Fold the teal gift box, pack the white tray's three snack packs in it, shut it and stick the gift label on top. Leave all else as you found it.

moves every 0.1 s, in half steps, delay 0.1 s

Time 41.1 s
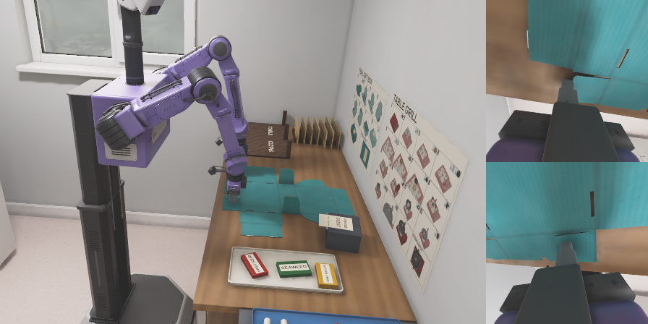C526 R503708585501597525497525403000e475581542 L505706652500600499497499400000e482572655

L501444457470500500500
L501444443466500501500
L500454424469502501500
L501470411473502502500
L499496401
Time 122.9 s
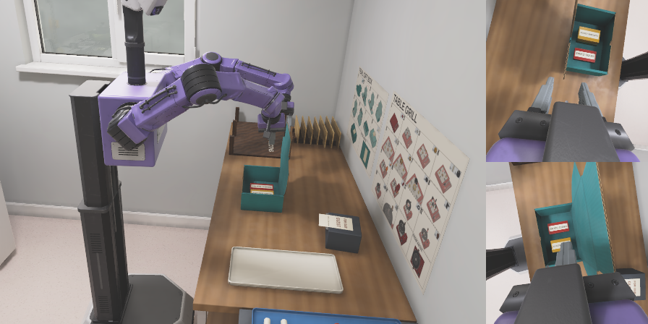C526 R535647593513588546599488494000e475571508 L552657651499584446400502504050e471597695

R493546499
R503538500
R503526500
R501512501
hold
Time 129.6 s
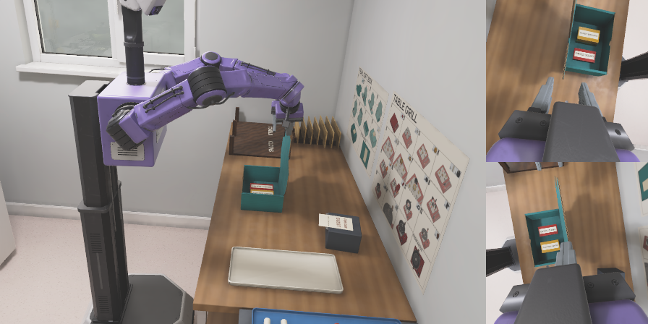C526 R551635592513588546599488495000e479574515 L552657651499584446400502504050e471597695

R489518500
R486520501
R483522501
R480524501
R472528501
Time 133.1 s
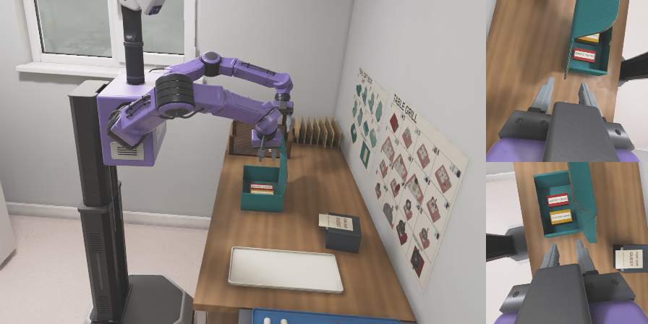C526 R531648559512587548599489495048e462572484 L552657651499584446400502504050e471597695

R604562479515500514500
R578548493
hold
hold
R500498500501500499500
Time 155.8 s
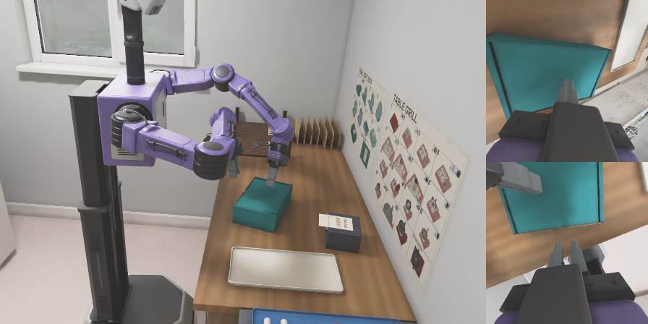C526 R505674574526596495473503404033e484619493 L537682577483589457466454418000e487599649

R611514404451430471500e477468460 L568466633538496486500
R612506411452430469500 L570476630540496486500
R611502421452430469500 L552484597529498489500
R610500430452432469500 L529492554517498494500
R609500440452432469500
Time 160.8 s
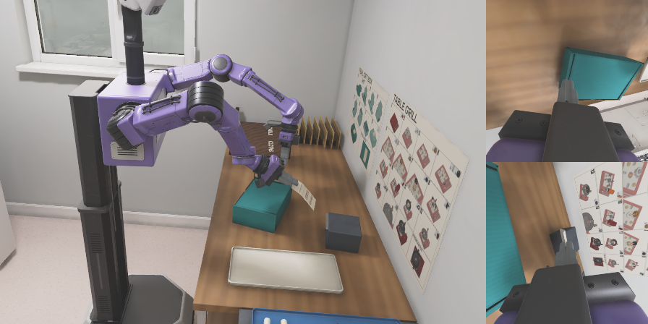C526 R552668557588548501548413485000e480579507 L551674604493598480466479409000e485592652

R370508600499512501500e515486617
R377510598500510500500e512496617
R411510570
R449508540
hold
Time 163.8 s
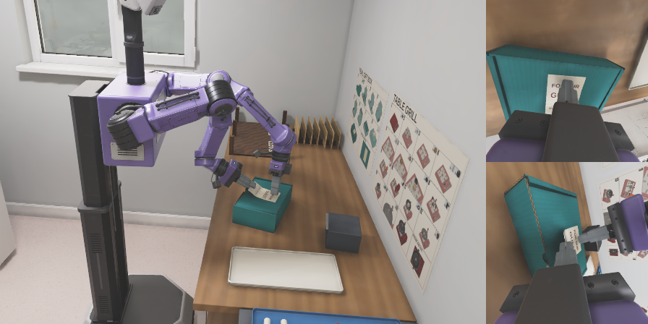C526 R522687579587548495547414482000e487589539 L541690571492598481465479409000e485603631

L500516500
R497498500500500500512 L500512500
R492494503e500500497 L500512500
R485492505
R474492511
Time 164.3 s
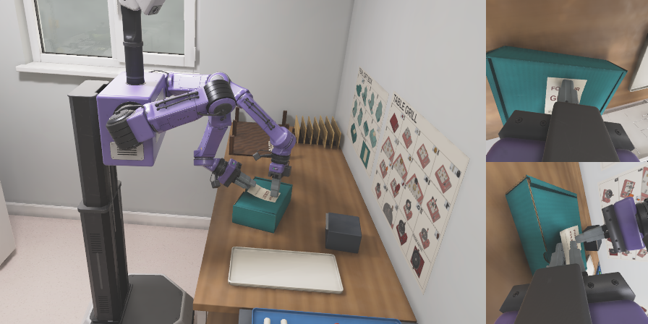C526 R521686579587548495547413482014e487589539 L541691570493598480465479409000e485605630

R461490507500504500500 L500508500
R444480473500524500500 L499500501
R428470428500546500527 L494490503
R419460390500566500500e493478493 L474482511
R416456370500576500532e496480478 L453480519
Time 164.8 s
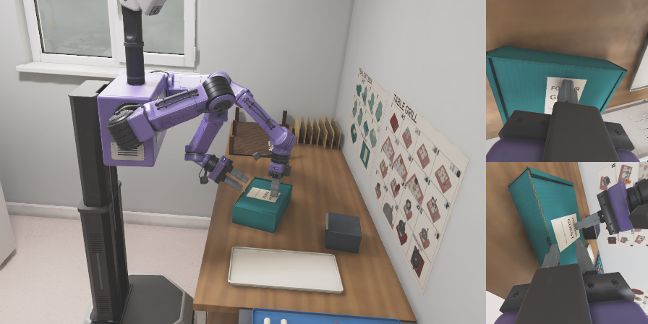C526 R511683574586549482544414475041e485587542 L540691571492598480465479409000e485604630

R414454366499580501500e500482462 L446490521
R417456372497578500500e502486456 L454506517
R441468408497558500500 L472516510
R468482446 L490520505
L499518501
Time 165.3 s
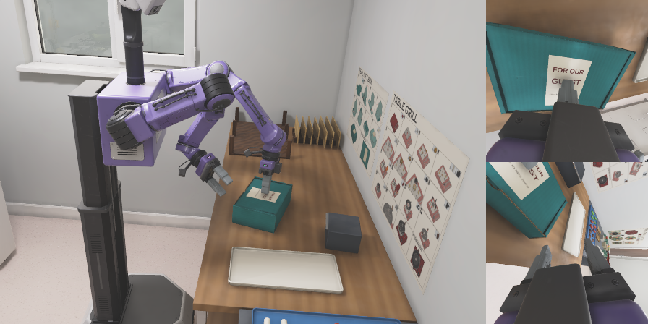C526 R495675550567549444527414458066e485583535 L532690574493598480465479409000e485594635

L500514500
hold
L499508501
L499498501501500501500
L493488502
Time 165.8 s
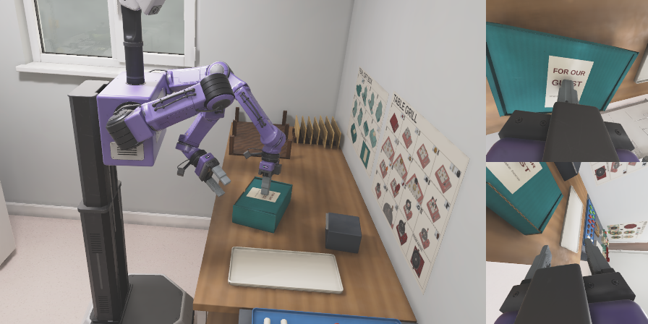C526 R495674549565548442526413457066e485583534 L532691574493598480465479409000e485595635

L472482510
L451480518
L446492521
L455506519
L475516509e500496511
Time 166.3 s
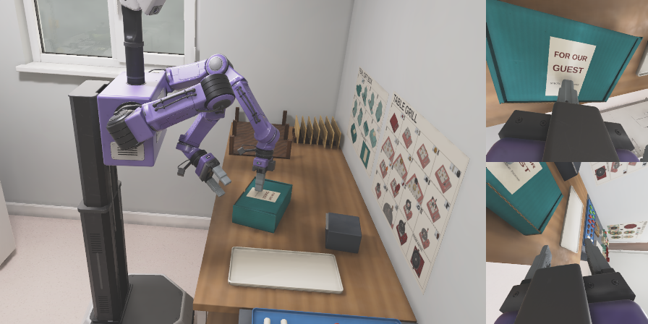C526 R495674549565548442526413457066e485583534 L525689576493598481465479409000e483588638

L490520505
L497516500
L499514501
hold
hold
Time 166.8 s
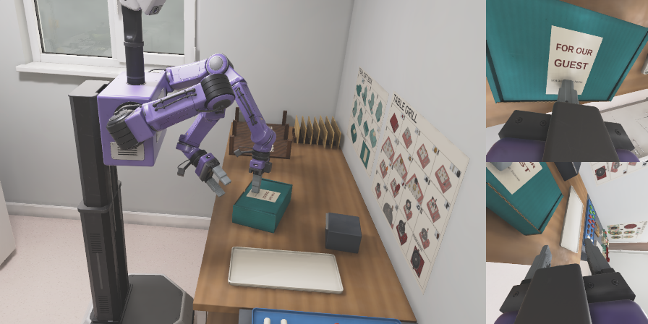C526 R495674549565548442526413457066e485583534 L523692577493598481465479409000e483588639

hold
hold
hold
R503502500
R504502498
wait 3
L499492501
R500500500 L500472503501500501510
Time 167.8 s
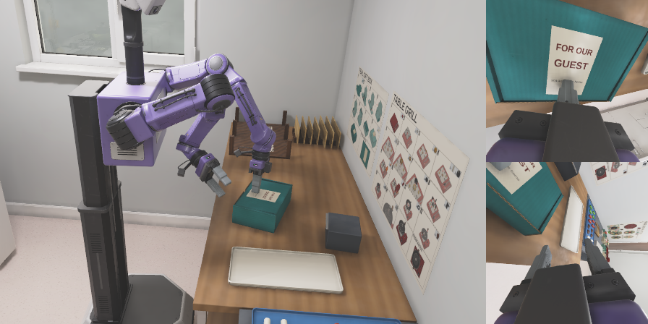C526 R495674549565548442526413457066e485583534 L523692577493598481465479409000e483588639

L503436514500500500507
L508408529500500500526
L518408563
L526428595500500500528
L536448620e487476591
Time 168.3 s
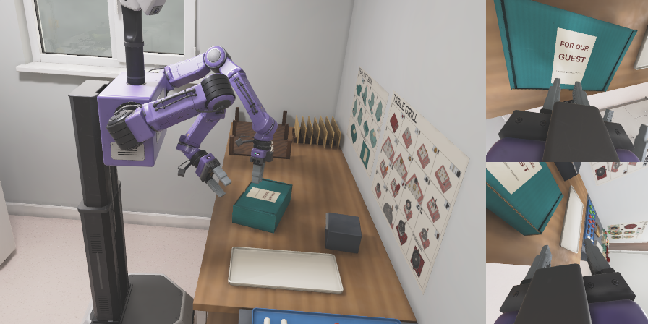C526 R495674549565548442526413457066e485583534 L525678583493598481465480409040e480579647

L541458633501500501520
L541462636
L539466629
L526476592
L515486552
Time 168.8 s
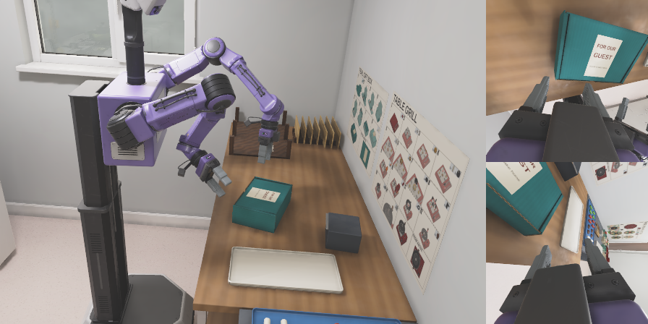C526 R495674549565548442526413457066e485583534 L532670607493598481465479409067e477576662

hold
hold
hold
hold
hold
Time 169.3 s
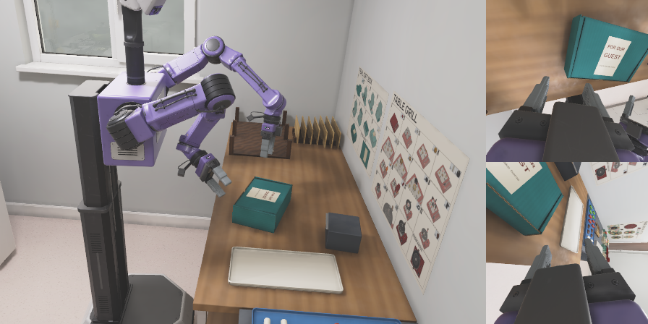C526 R495674549565548442526413457066e485583534 L534669613493598481465480408067e476576665

hold
hold
hold
hold
hold
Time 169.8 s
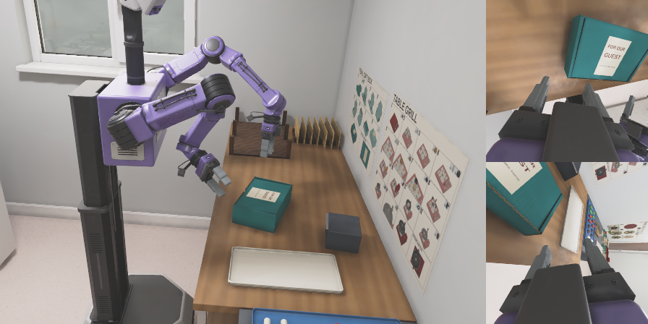C526 R495674549565548442526413457066e485583534 L534669613493598481465480408067e476576665

hold
hold
hold
hold
hold
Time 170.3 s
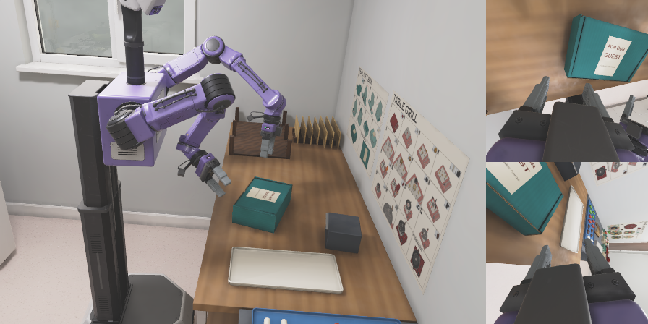C526 R495674549565548442526413457066e485583534 L534669613493598481465480408067e476576665

done
